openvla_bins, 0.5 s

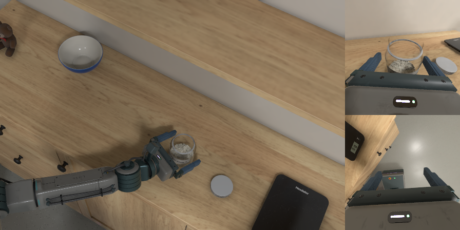R 322 468 855, -6 51 86, 26 84 -48, 110. L 35 101 1265, 76 -33 56, 59 71 -38, 110. Camera 2036, 6 -51 -86

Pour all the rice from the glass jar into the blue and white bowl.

128 128 128 128 128 128 255 129 128 129 129 128 128 112
